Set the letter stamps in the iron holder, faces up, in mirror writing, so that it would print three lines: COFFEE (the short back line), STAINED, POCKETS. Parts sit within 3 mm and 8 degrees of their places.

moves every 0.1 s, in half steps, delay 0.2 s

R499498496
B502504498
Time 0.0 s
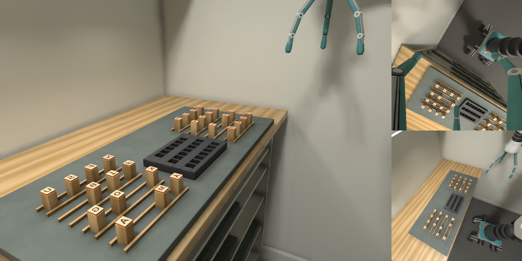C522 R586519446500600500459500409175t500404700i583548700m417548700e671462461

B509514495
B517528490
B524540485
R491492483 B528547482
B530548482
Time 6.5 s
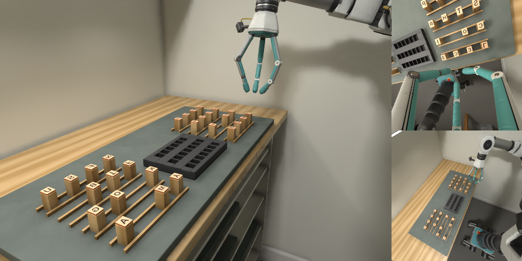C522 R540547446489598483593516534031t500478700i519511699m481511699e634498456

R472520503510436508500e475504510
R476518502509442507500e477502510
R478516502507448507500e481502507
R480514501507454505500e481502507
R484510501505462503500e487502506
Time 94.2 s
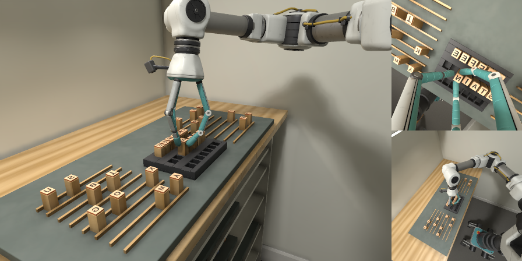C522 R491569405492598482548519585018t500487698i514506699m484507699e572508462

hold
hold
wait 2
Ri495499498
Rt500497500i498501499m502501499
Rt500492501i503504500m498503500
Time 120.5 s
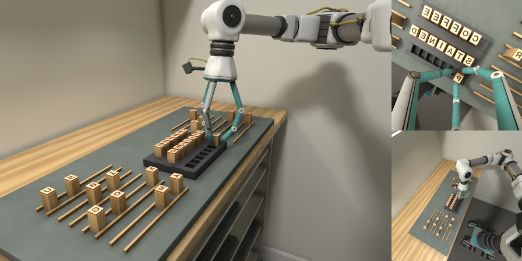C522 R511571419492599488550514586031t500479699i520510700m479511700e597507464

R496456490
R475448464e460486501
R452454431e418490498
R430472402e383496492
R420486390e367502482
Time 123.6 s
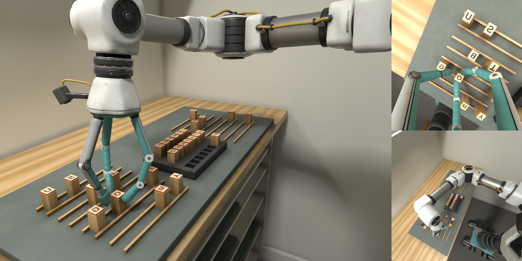C522 R463572354493599486547515587018t500487699i515507701m485507701e524510433

hold
Rt500501499
hold
R502496498
R502480498
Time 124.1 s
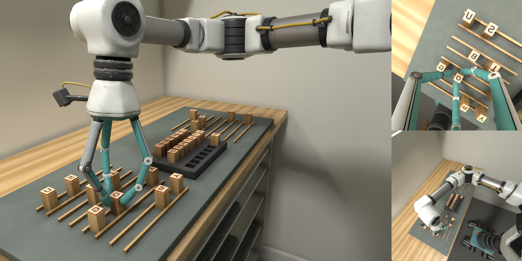C522 R463573354493599486547516587018t500486698i515506699m485507699e524511433

R502460498
R507436503
R515422514
R534428543
R555448570
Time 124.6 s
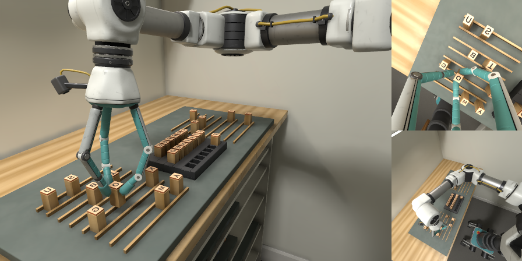C522 R465562356492599486547516587018t500486698i515506699m485507699e524506434

R570470589
R578486598
R578494600
R578498600
R578498600
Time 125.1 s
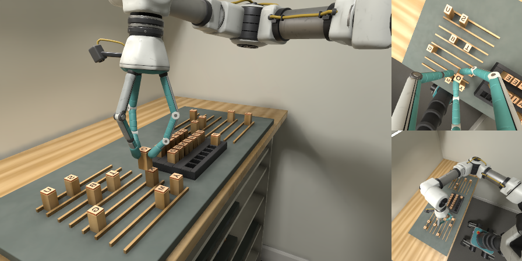C522 R478557373492599486547516587018t500486698i515506699m485507699e541504448

R580498600e622498558
R578498600
R578498600
R578498598
R578498598
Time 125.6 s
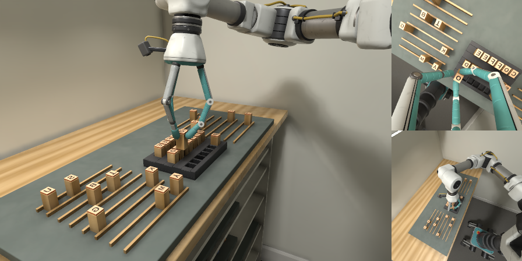C522 R496557397492599486547516587018t500486698i515506699m485507699e567505460

R570500587
R559502573
R538504546
R520504523
hold
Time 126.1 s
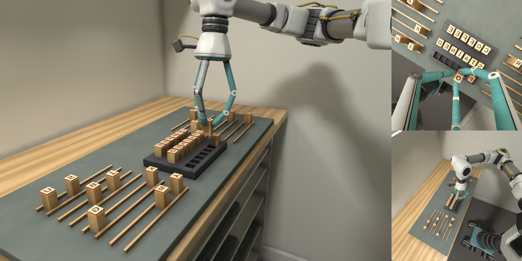C522 R508558413492599486547516587018t500486698i515506699m485507699e590505464

R500500500
hold
hold
hold
hold
R502512498500504502500
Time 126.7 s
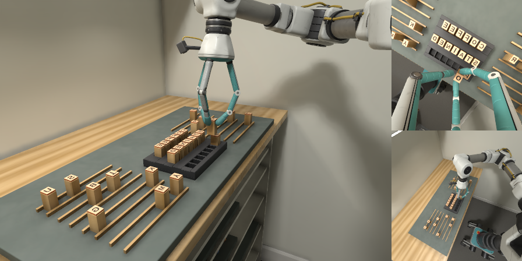C522 R509559414493599486547516587018t500486698i515506699m485507699e591505464

R502526498500506502500
R504538497
R504540497500504500500
R502534498
R502526498
R499518496
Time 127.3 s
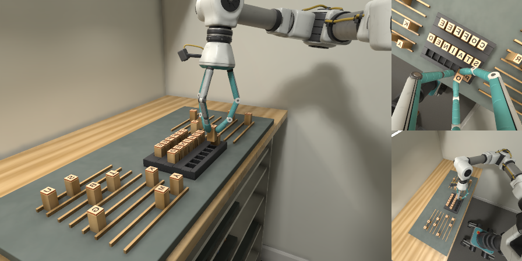C522 R509566415492599487550516585018t500486698i515506699m485507699e593507464

R499516496
R499518496
R502518498
R502512498
hold
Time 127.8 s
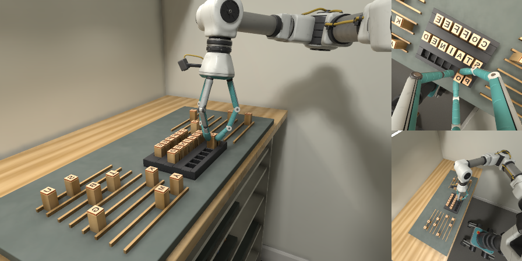C522 R509570414492599487550516585018t500486698i515506699m485507699e593509464

hold
hold
hold
hold
Rt500498500i496500498m504500498
Rt500495501i501503499m500502499
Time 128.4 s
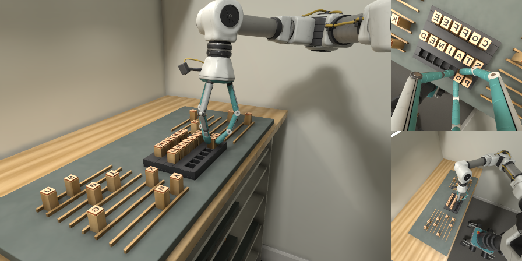C522 R509571415492599487550516585018t500486698i515506699m485507699e593509464

Rt500492501i504505500m497504500
Rt500494501i504505501m496504501
Ri503503501
hold
R502480498e506488501
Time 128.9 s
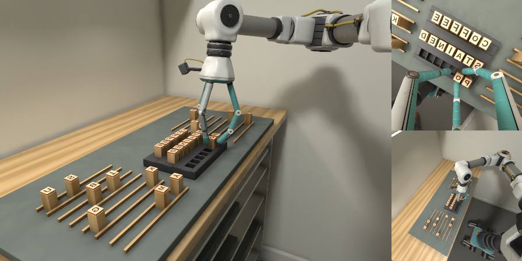C522 R509571415492599487550516585031t500478699i519511700m481511699e593509464

R502460502
R512448532
R524454569
R537468605
R544482622500498500500
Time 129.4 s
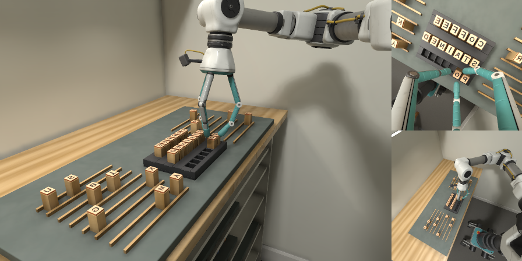C522 R511564421491599487550516585032t500478699i519511700m480511700e597506464

R547492630
R545498630500496500500
R545498632
R545498632502498500500
R545498632502498498500
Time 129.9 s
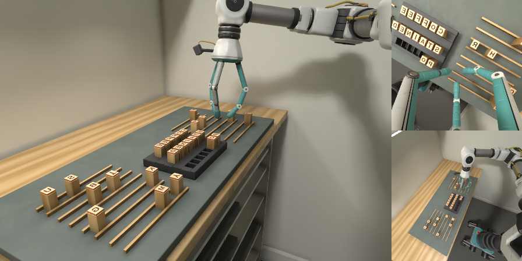C522 R519563447491599486548517586032t500478699i519511700m480511700e613504463

R545498628
R540504615502498500500
R535512597502498500500
R523516563
R512512532
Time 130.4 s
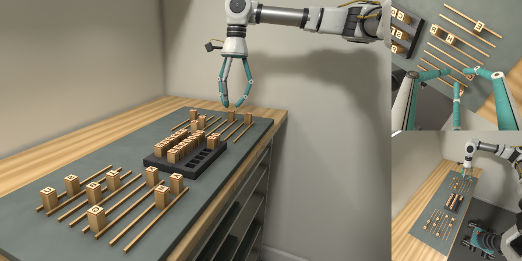C522 R528564473492599485547517587032t500478699i519511700m480511700e620503461

R504506510
hold
hold
hold
R496512490
R494526487
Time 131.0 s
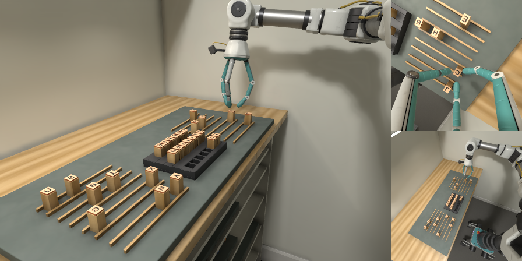C522 R530566477493599486547516587032t500478699i519511700m480511700e620503461

R493532485
R496528487t500502500i497498500m503499500
R498520490t500508500i492495500m507496500
R499512492t500511500i490494500m510494500
Rt500501500i497498499m503498499
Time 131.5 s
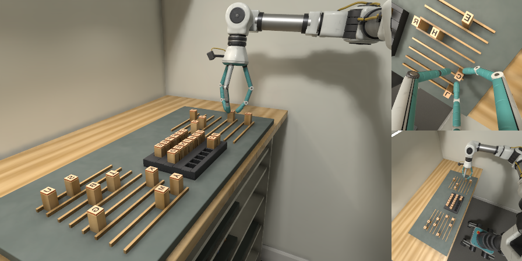C522 R529571475493599486547516587025t500481699i516509700m483510700e620504461

Rt500500499i494498497m506498497
hold
R501498496t500501499
hold
R501494496
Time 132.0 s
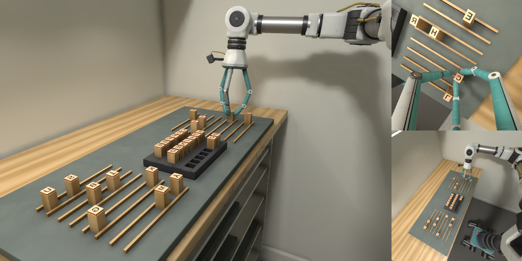C522 R529572475493599486547516587018t500486698i515506699m485507699e620504461

R502476498
R499454496
R495430485e494482503
R490418467e490480504
R478430433e485486505
